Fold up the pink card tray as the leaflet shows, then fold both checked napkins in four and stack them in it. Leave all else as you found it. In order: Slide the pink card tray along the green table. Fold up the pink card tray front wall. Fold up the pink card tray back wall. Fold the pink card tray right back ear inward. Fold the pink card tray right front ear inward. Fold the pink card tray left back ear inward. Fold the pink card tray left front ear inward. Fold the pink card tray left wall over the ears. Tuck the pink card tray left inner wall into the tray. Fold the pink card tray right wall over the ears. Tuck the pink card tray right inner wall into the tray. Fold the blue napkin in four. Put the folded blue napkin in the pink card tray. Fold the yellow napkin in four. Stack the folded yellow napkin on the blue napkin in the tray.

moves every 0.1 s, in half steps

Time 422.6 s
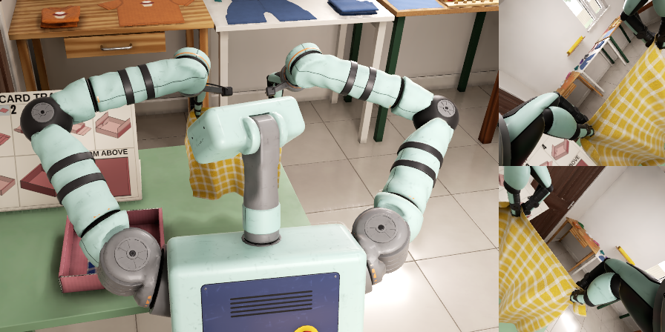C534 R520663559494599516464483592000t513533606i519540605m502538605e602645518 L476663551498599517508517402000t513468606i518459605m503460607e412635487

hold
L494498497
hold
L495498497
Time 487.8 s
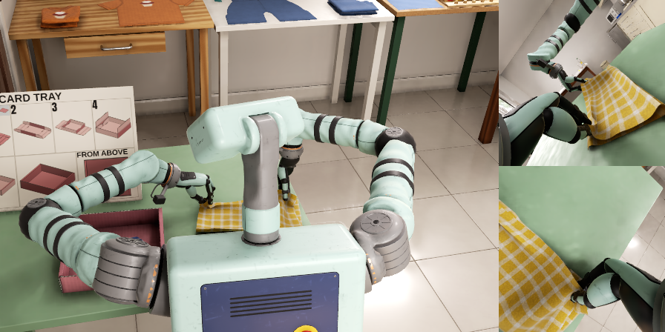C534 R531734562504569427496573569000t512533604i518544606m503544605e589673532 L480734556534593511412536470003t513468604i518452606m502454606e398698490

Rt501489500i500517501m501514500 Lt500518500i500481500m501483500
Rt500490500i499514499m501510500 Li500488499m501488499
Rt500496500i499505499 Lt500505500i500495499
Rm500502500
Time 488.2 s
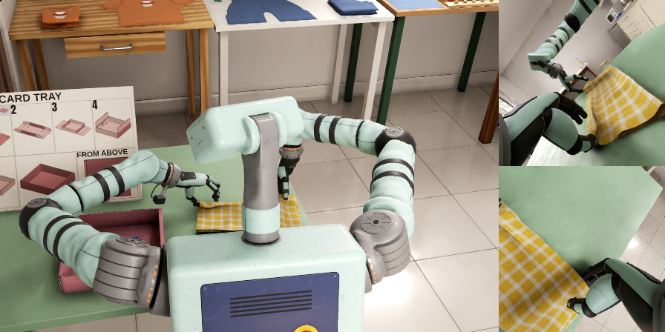C534 R531734562504569427496573569022t513522604i518557605m504556605e589673532 L480734556534593511412536470033t513483605i518438605m503438605e398698490

Ri500498500
hold
Ri500499500
hold
R500496498
R500494498
R502492498
R502492498
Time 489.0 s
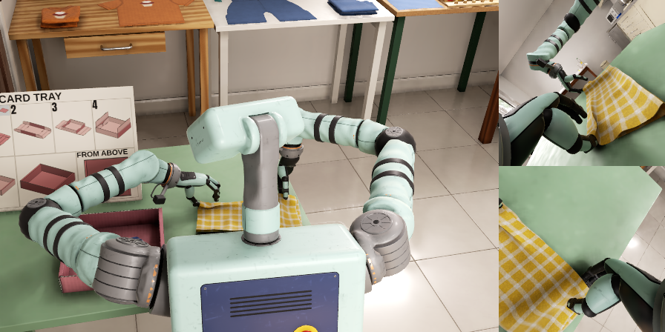C534 R531733562504569427496573569021t513522604i518556606m503556605e589673532 L480734556534593511412536470033t513483605i518438605m503438605e398698490

hold
hold
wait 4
R500496500
R499496506 L494498497
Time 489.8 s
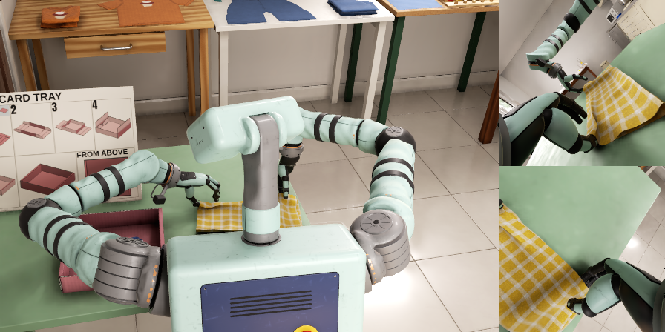C534 R531733562504569427496573569021t513522604i518556606m503556605e589673532 L480734556534593511412536470033t513483605i518438605m503438605e398698490

R498496514 L487496494
R499496518 L483494492
R499492520 L479492493
R501486522 L481486491499502508500
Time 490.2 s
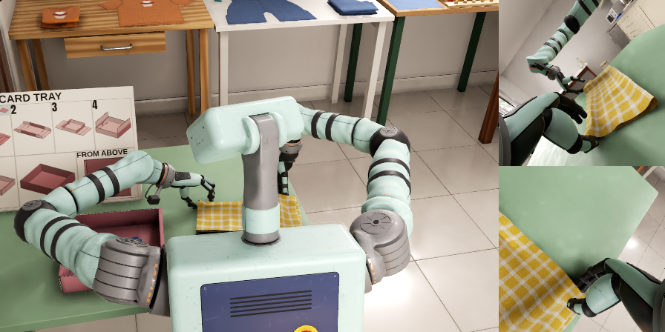C534 R531732567504569427496573568021t513522604i518556606m503556605e586673533 L476734556534593511412536470033t513483605i518438605m503438605e396697487

R503478522 L482480488496504515500
R509466519506500503500 L488468489495506519500
R514456516515500504500 L497458490493508521500
R523448509521498503500 L505452489493510523500
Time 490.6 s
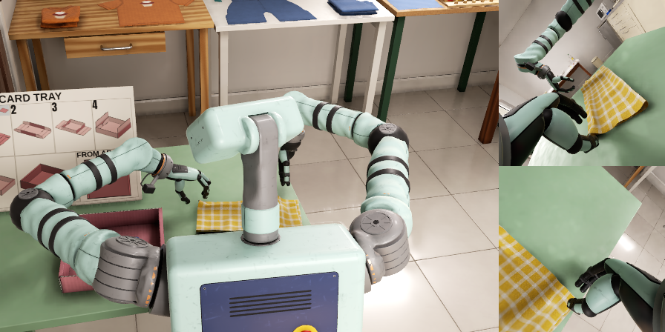C534 R532726572503572431494569572021t513522604i518556606m503556605e586670532 L473728553521597507406522473033t513483605i518438605m503438605e396689489

R529448502522498501500 L511452488495508521500
R520466497514498500500 L509468491496504513500e514468516
R506488497 L503488495499502504500e509486509
hold
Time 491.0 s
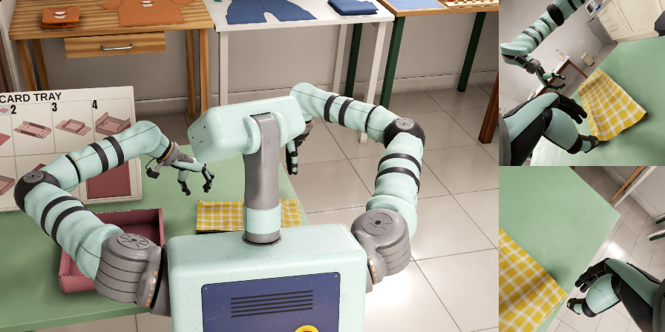C534 R536719573503579439493561579021t513522604i518556606m503556605e592666530 L474721552511599503404512476033t513483605i518438605m503438605e398681492

R498498498500500500500
R500496498
R506494497502500500500t500498500i500503500m500503500 L505494495t500503500i500498500m500497500
R518484498506500501500t500492500i500508500m500508500 L525492494498504502500t500508500i500492500m500492500
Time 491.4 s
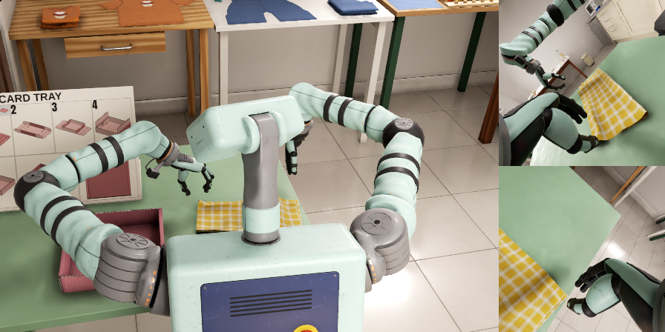C534 R536719573503579439493561579021t513522604i518556606m503556605e592666530 L474722552512599503404512476033t513483605i518438605m503438605e398681492

R532472498512498502500t500487500i500513500m500513500 L547490491499508504500t500513500i500487500m500487500
R542468494514498502500t500483500i500516500m500516500 L561492490499508506500t500513500i500487500m500487500
R547468489514498502500t500484500i500516500m500516500 L565494491499508506500
R551468487514498502500t500489500 L563498491499508504500
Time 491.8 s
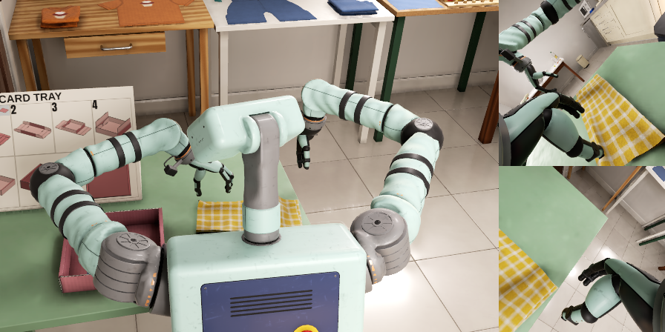C534 R545713572503586449491551585056t513505605i518574606m503574606e602663525 L486720550508600501402508482062t512497605i518423605m503423605e406680499

R550468485514498502500 L563502489501508504500
R550470481514496502500 L561506490501508504500
R554472478516496502500 L555510492500508502500
R553474476514498500500 L548514493500506502500
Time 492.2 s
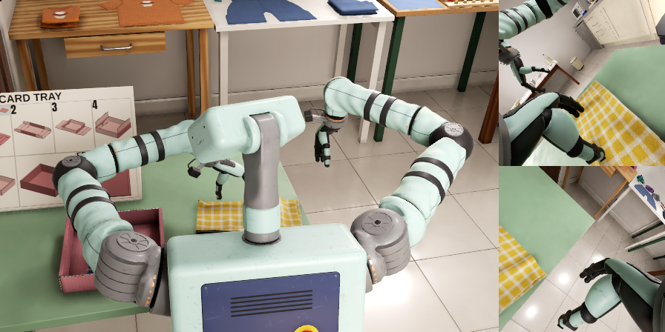C534 R557707569502592460488540591067t513500605i518579606m503580605e615660516 L500723549505600500401505489065t512499605i518422605m503422605e415680506

R553476473514498500500 L539516493500504502500
R552478471514498500500 L529520494500504502500
R548480471512498500500 L522522497
R546482469510496501500 L516522498500502502500e517510508
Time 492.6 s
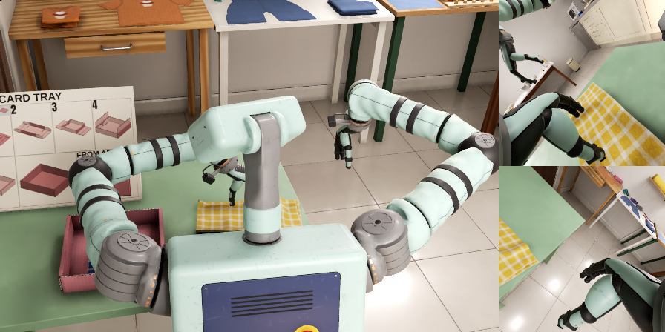C534 R567704564503595470487531594067t513499605i518579606m503580605e626659504 L507727548503600500400503491065t513499605i518422605m503422605e421683509

R544484470512496500500 L508524497e513510506
R540488470510498501500 L504522497
R536490471510498501500 L500520498
R531490474510498501500 L498516498
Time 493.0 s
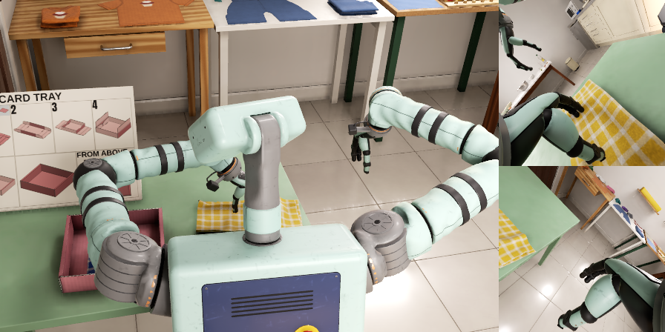C534 R578701557503598480484520597067t513499605i518579606m503580605e634658491 L509733548502600500400502492065t513499605i518422605m503422605e423685509

R525494476508498501500 L497512496
R516496486
hold
R498496498
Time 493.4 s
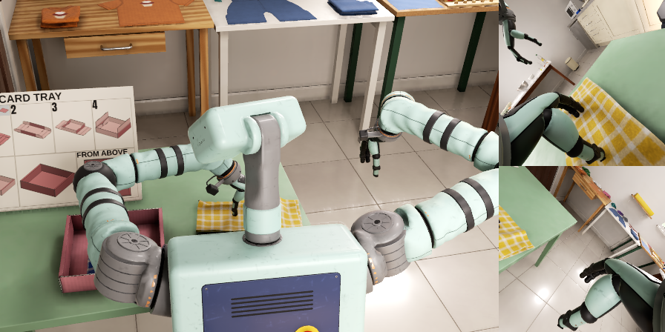C534 R582701554502599483484517597067t513499605i518579606m503580605e636657484 L508735548502600500400502492065t513499605i518422605m503422605e423686509

hold
hold
hold
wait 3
L498500498
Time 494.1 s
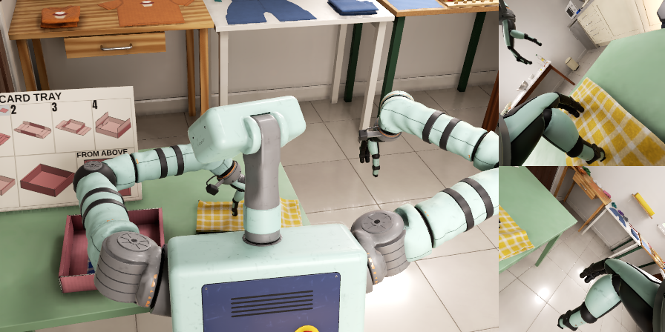C534 R582701554502599483484517597067t513499605i518579606m503580605e636657485 L508735548502600500400502492065t513499605i518422605m503422605e423686509

R497496496 L496504499500500502500
L496504499501500504500
R498496498 L498498498
hold
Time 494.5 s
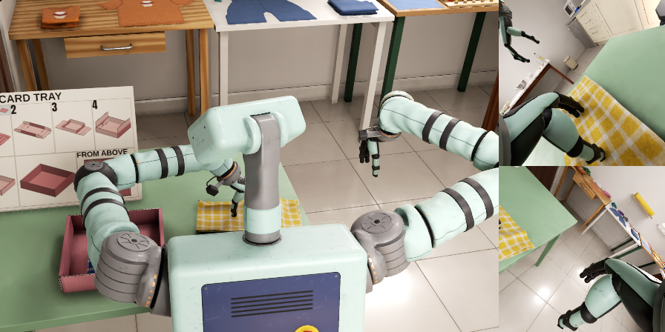C534 R582701554502599483484517597067t513499605i518579606m503580605e636657485 L508736548500600500400500492065t513499605i518422605m503422605e423686509

L500498498
L498500498
L497500496
hold
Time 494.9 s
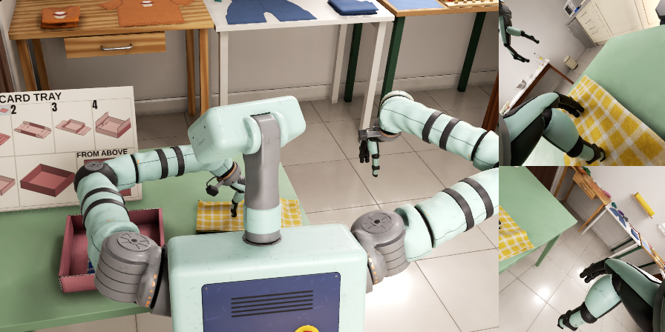C534 R581701554502599483484517597067t513499605i518579606m503580605e636657485 L508737548500600500400500492065t513499605i518422605m503422605e423687509

L500500498
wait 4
L498500498
L498502498
hold
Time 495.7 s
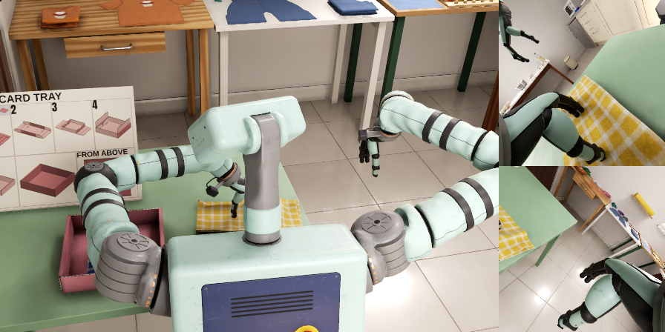C534 R581701554502599483484517597067t513499605i518579606m503580605e636657485 L508737548501600500400501492065t513499605i518422605m503422605e423687509

hold
L500502498
L500504498
hold
L498502498
Lm501499501
hold
L498504498t500499500
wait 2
Lt500498499
hold
Lm500499501
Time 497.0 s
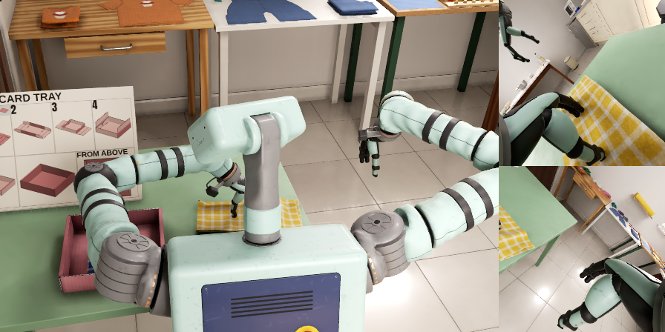C534 R581701554502599483484517597067t513499605i518579606m503580605e636657485 L508737548501600500400501492064t513499604i518422605m504422605e423687509

Lt500499500
Lm499499501
L497502496t500493501i500506500m500505500
hold
Lt500493500i500506500m500505500
Li500506500m500505500
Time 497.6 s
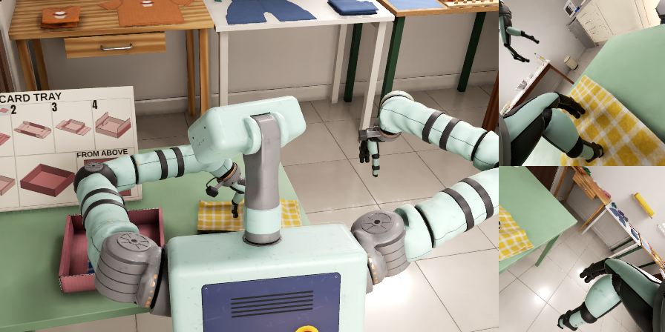C534 R582701554502599483484517597067t513499605i518579606m503580605e636657485 L508737548501600500400501492056t513495604i518428605m504425605e423687509

Lt500495500i500506500m500505500
Lt500495500i500505500m500505500
Lt500494500i500505500m500505500
Li500505500m500505500
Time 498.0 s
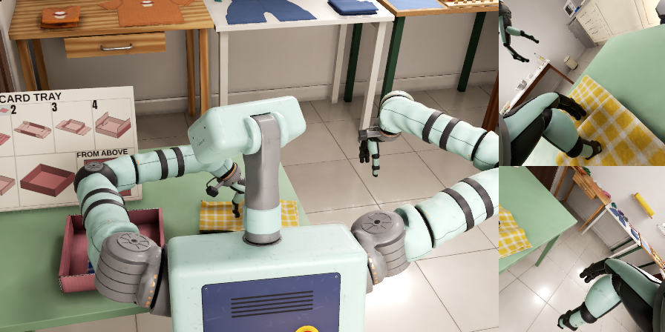C534 R582701554502599483484517597067t513499605i518579606m503580605e636657485 L508737548500600500400500492046t512490604i518433605m504430605e423687509

Li500505500m500505500
L500502498t500495500i500505500m500505500
Li500505500m500504500
L498502498t500496500i500505500m500504500
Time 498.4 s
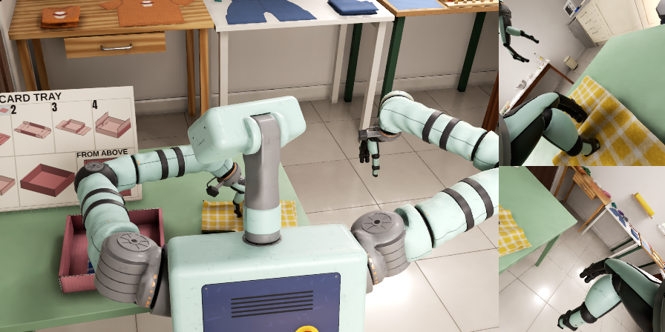C534 R582701554502599483484517597067t513499605i518579606m503580605e636657485 L508737548500600500400500492037t512487604i518438605m504436605e423687509

Lt500496500i500505500m500504500
Lt500496500i500505500m500504500
Lt500496500i500505500m500504500
Lt500496500i500505500m500504500
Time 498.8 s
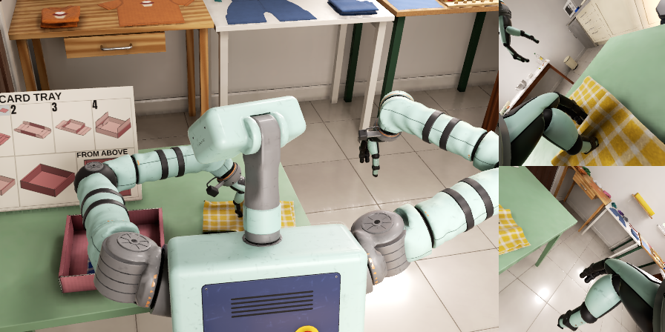C534 R581701554502599483484517597067t513499605i518579606m503580605e636657485 L508737548500600500400500492030t512484604i518442605m504440605e423687509

Lt500496500i500505500m500504500
Lt500496500i500505500m500504500
Lt500495500i500505500m500504500
Li500506500m500504500
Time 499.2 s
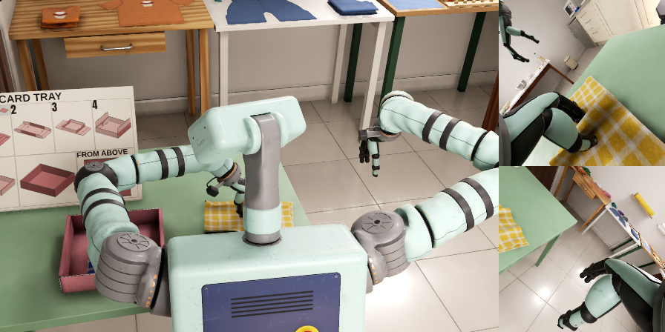C534 R582701554502599483484517597067t513499605i518579606m503580605e636657485 L508737548500600500400500492021t512480604i518448606m504446605e423687509

Lt500495500i500506500m500504500
L498502498t500495500i500506500m500504500
Lt500495500i500506500m500504500
Lt500495500i500507499m500504500
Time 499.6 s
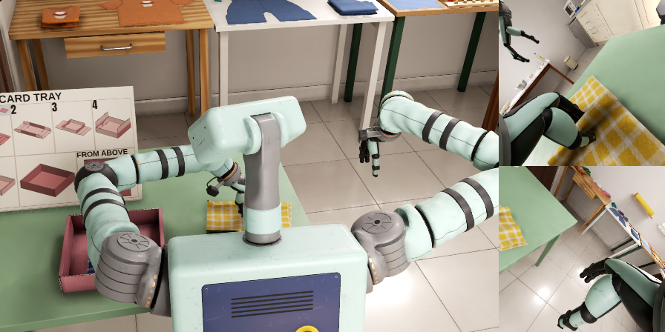C534 R582701554502599483484517597067t513499605i518579606m503580605e636657485 L508737548501600500400501492010t512475605i518454606m504451605e423687509

Lt500495500i500507498m500504500
Lt500495500i500506498m500505500
Lt500494499m500505500
Lt500498500i499500500m500505500
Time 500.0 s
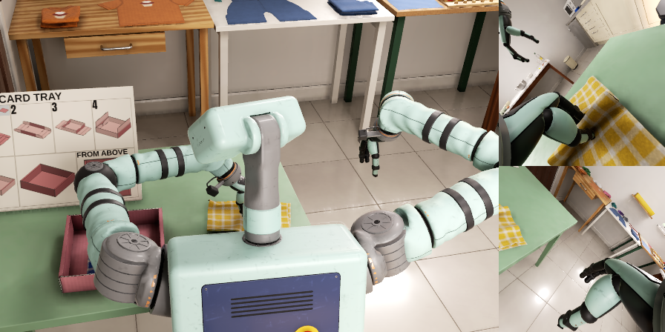C534 R581701554502599483484517597067t513499605i518579606m503580605e636657485 L508737548500600500400500492004t512473605i519458606m504455605e423687509

Lm500505500
Lm500506500
Lt501492498i500504499m500502499
Lt501485496i499509497m500503498
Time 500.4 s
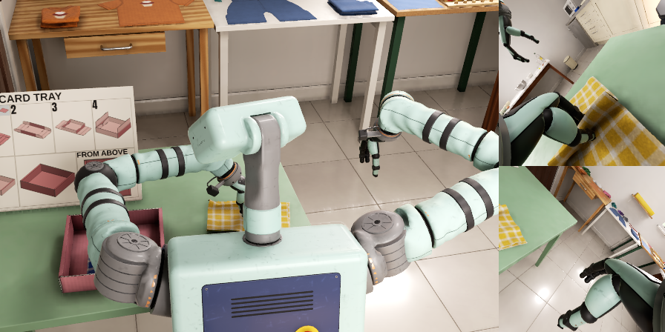C534 R582701554502599483484517597067t513499605i518579606m503580605e636657485 L508737548500600500400500492003t512474605i518458606m504459606e423687509

Lt502479493i499512495m500505496
L498502498t502479493i499512495
Lt502479493i498511495m501506497
Lm501506497
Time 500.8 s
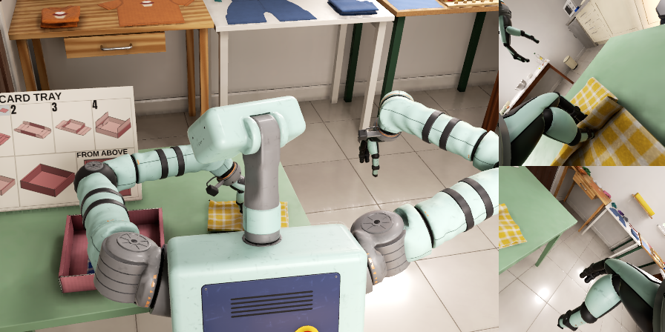C534 R581701554502599483484517597067t513499605i518579606m503580605e636657485 L508737548500600500400500492000t512471605i521461605m503459605e423687509

hold
Lt502480493
hold
L499502496
hold
Lm501507497
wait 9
L500500498
L500502498
Li496511495
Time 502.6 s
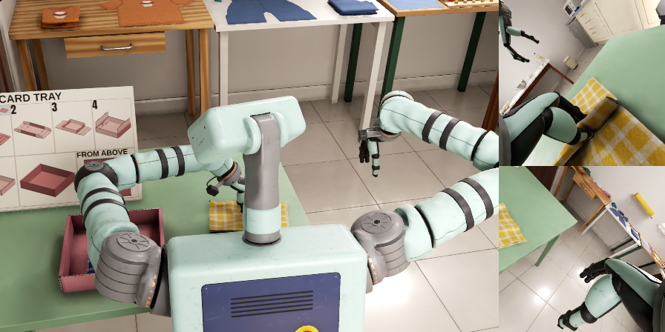C534 R581701554502599483484517597067t513499605i518579606m503580605e636657485 L508736548500600500400500492000t512470605i520460605m504459606e423687509

hold
hold
Lt503479492
hold
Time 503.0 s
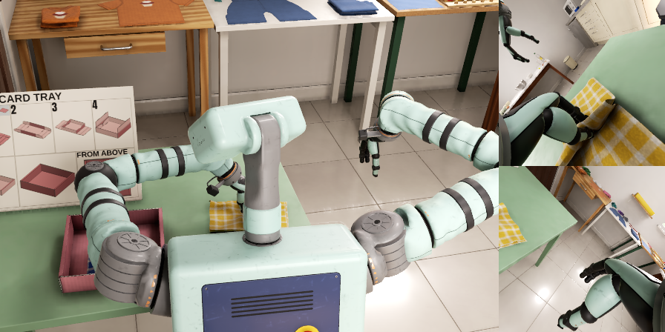C534 R582701554502599483484517597067t513499605i518579606m503580605e636657485 L508737548500600500400500492000t512470605i521461604m504459606e423687509

hold
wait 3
L497494496
L495488497
L497482496500498500500
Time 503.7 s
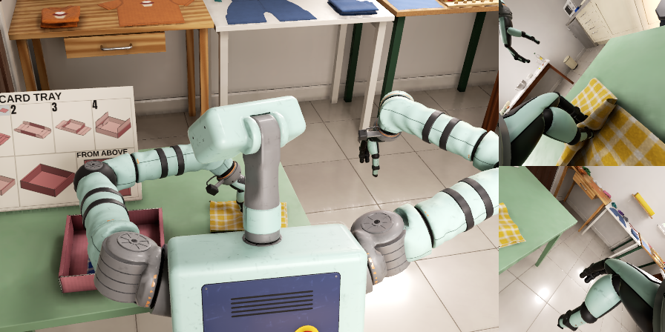C534 R581701554502599483484517597067t513499605i518579606m503580605e636657485 L508736548500600500400500492000t512470605i521461604m504459606e423686509

L497476496
L498470498
L498466498
L498464498
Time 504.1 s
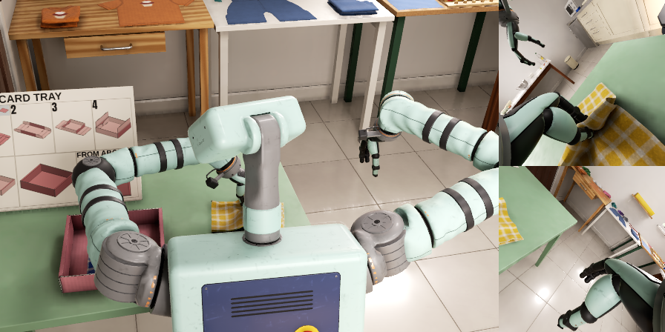C534 R581701554502599483484517597067t513499605i518579606m503580605e636657485 L508731548500600500400500491000t512470605i521461604m504459606e422683509

L500462498
L500460498
L499458496
L498456498
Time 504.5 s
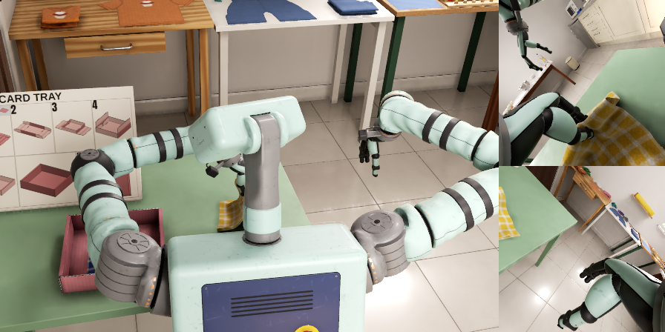C534 R581701554502599483484517597067t513499605i518579606m503580605e636657485 L508721548500600500400500491000t512470605i521461604m504459606e422678509

L498456498
L495456497500498500500
L493456493500496500500
L493456493500494500500
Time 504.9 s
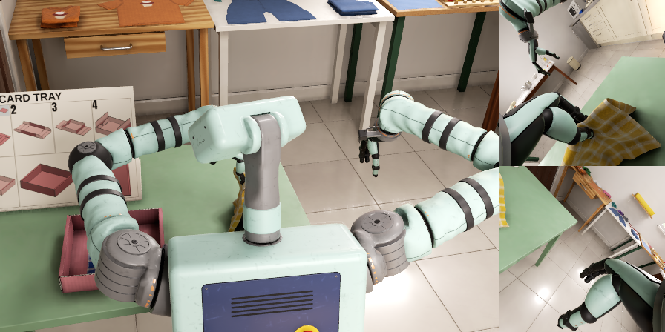C534 R582701554502599483484517597067t513499605i518579606m503580605e636657485 L507712548500600500401500489000t512470605i521461604m504459606e422673509

L491458493500492500500
L491460491500492500500
L493464491500492498500
L495476495
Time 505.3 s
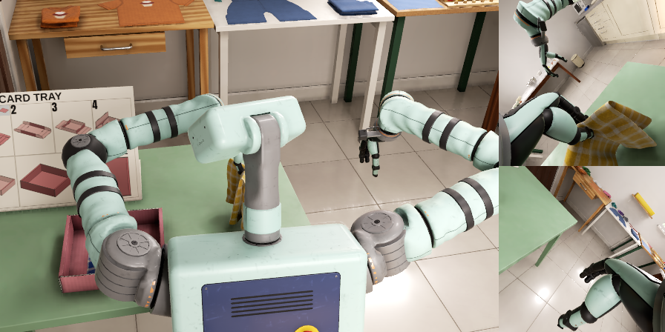C534 R581701554502599483484517597067t513499605i518579606m503580605e636657485 L505704546500600500401500483000t512470605i521461604m504459606e420667507

hold
hold
hold
hold
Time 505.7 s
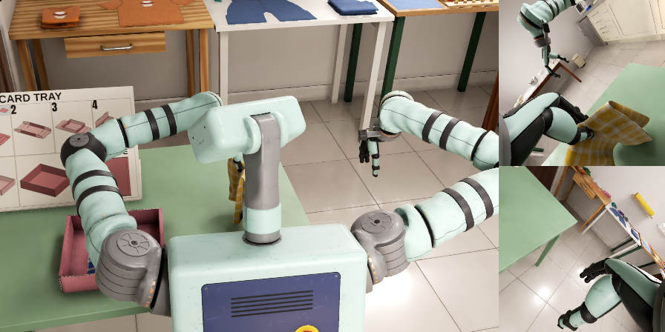C534 R581701554502599483484517597067t513499605i518579606m503580605e636657485 L505703546501600500401501483000t512470605i521461604m504459606e420667507

hold
hold
hold
hold
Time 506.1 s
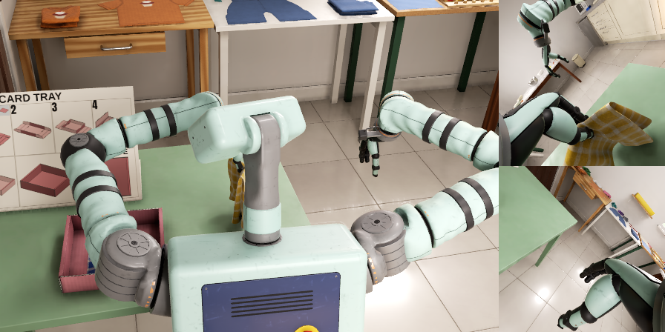C534 R581701554502599483484517597067t513499605i518579606m503580605e636657485 L505703546501600500401501483000t512470605i521461604m504459606e420667507

hold
hold
hold
hold
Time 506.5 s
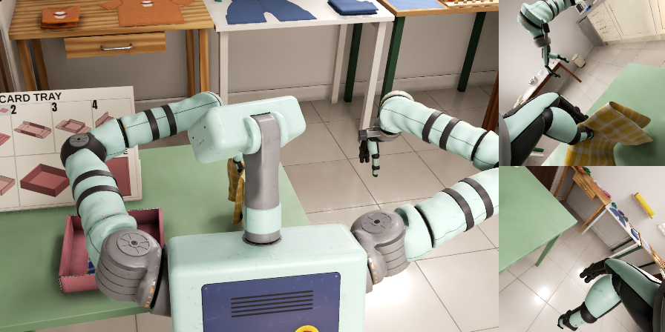C534 R581701554502599483484517597067t513499605i518579606m503580605e636657485 L505703546501600500401501483000t512470605i521461604m504459606e420667507

hold
hold
hold
hold
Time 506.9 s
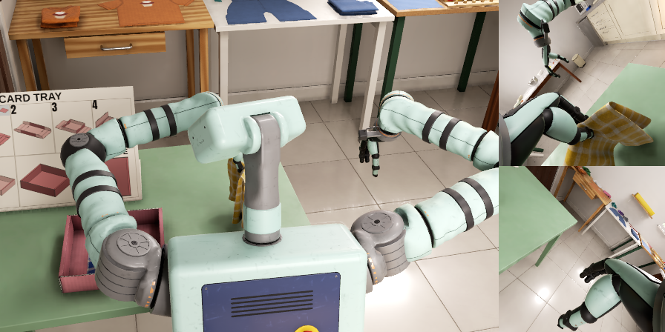C534 R581701554502599483484517597067t513499605i518579606m503580605e636657485 L505703546501600500401501483000t512470605i521461604m504459606e420667507

hold
hold
L490488497498492502500
L480480499499484506500e492470489
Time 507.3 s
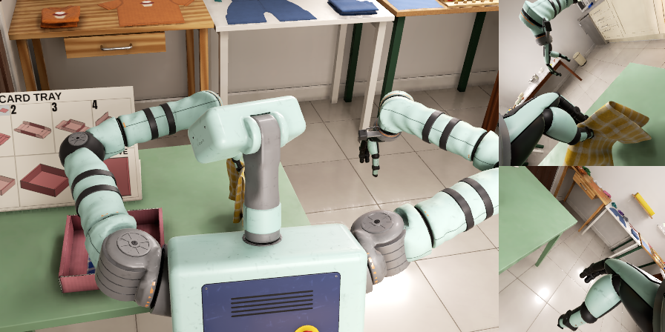C534 R581701554502599483484517597067t513499605i518579606m503580605e636657485 L504702546499600499402499479000t512470605i521461604m504459606e419666506

L471478496499482506500
L468478490499482506500
L466480487499482506500
L464480485499482504500
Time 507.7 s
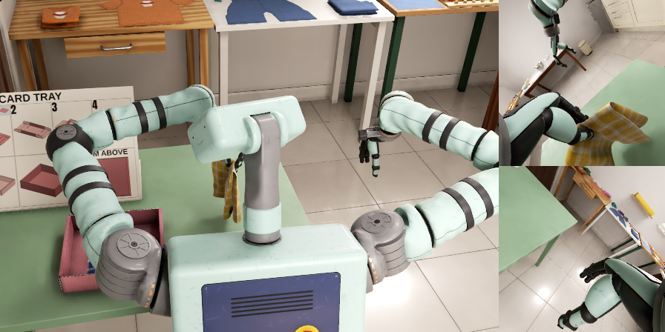C534 R581701554502599483484517597067t513499605i518579606m503580605e636657485 L497698545495600498406495465000t511470605i521461604m504459606e415659502

L459484481497484505500
L457484480497484506500
L456484476499482506500
L454486474497482506500
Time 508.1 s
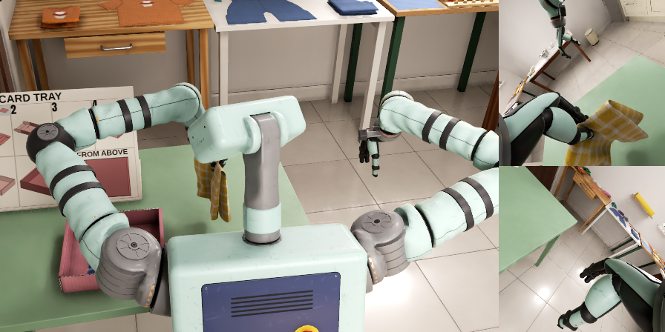C534 R581701554502599483484517597067t513499605i518579606m503580605e636657485 L487695540491600496412490453000t511470605i521461604m504459606e408654496

L452486472495476507500
L451488470493470507500
L451490470493468507500
L449490469491468507500
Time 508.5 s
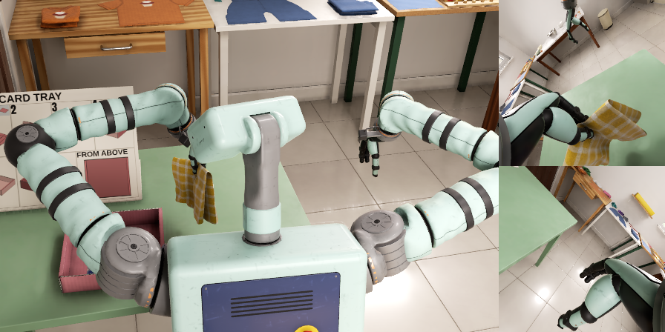C534 R581701554502599483484517597067t513499605i518579606m503580605e636657485 L476693534488599489426484435000t511470605i521461604m504459606e402650487

L449490467491470507500
L449492467493468507500
L451492466493468507500
L451492466491468507500
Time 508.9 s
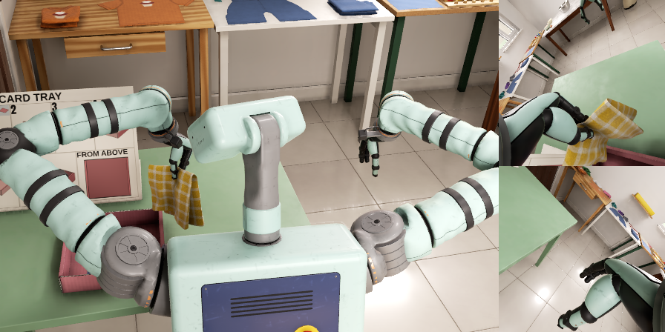C534 R581701554502599483484517597067t513499605i518579606m503580605e636657485 L465692527488597480445476420000t511470605i521462604m504459606e396646477

L451494466491468507500
L451496466491470507500
L453496466491472505500
L455496466490476503500
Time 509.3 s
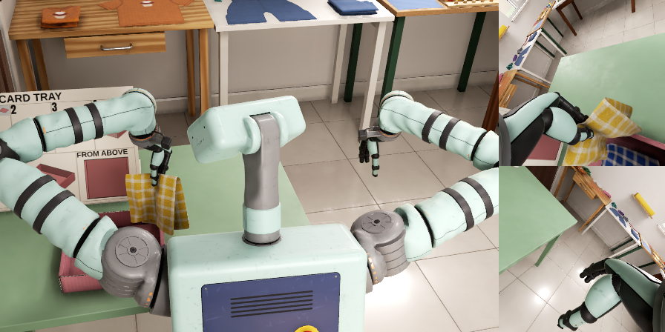C534 R581701554502599483484517597067t513499605i518579606m503580605e636657485 L454691519490595471466469411000t511470605i521462604m504459606e392645468

L457496468490478503500
L459498469490478503500
L462498471490476503500
L464498471490476503500
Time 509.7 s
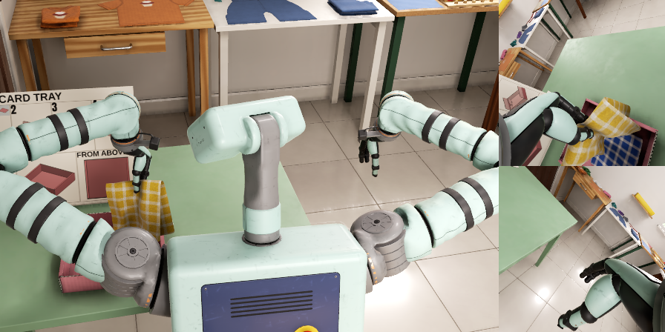C534 R581701554502599483484517597067t513499605i518579606m503580605e636657485 L445691513494593463483462409000t511470605i521462604m504459606e388647459

L466500472490478503500
L468500474490478501500
L470500474490476501500
L472502476492478503500
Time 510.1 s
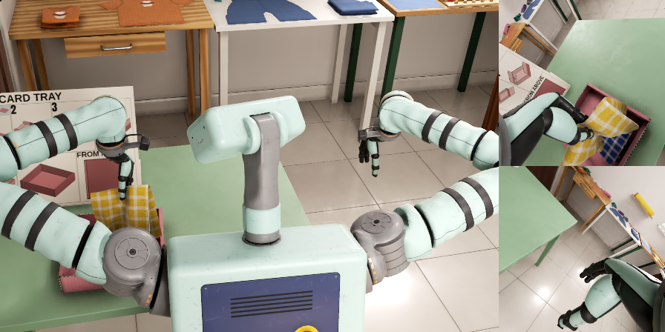C534 R581701554502599483484517597067t513499605i518579606m503580605e636657485 L439692508499590456498456410000t511470605i521462604m504459606e386648453

L475502479494484503500
L477502479494490501500
L481502480494494499500
L484502484496494499500
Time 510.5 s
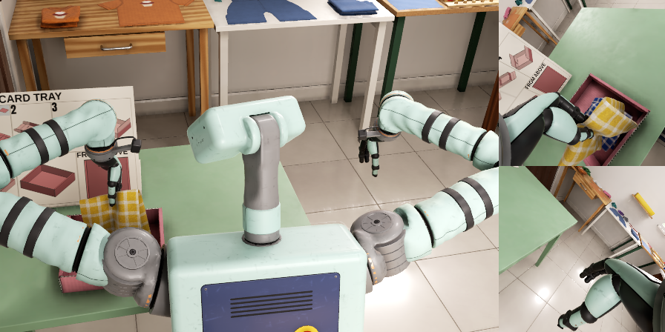C534 R581701554502599483484517597067t513499605i518579606m503580605e636657485 L433693503504588452506452412000t511470605i521462604m504459606e384650448

L486502488496494501500
L490502489494492501500
L493502491494492501500
L495504495496494501500
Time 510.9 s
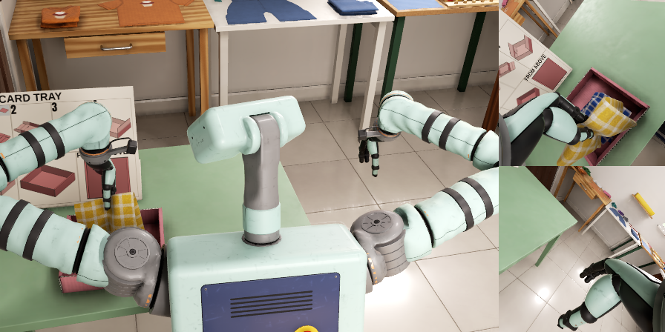C534 R581701554502599483484517597067t513499605i518579606m503580605e636657485 L431694501506586449512449415000t511470605i521462604m504459606e384651446

L500504498496494499500
L502502500496494499500
L502500498498496500500
hold
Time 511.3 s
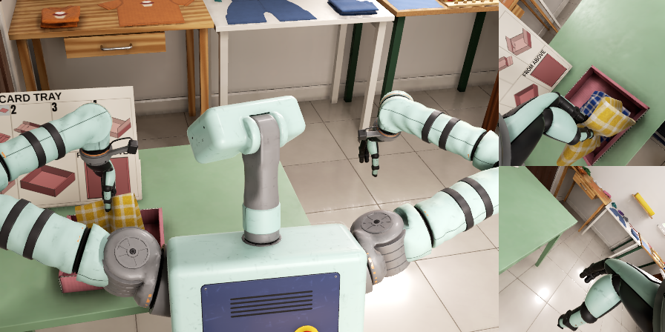C534 R581701554502599483484517597067t513499605i518579606m503580605e636657485 L431695501508585447514447417000t511470605i521462604m504459606e384651447

hold
hold
hold
hold
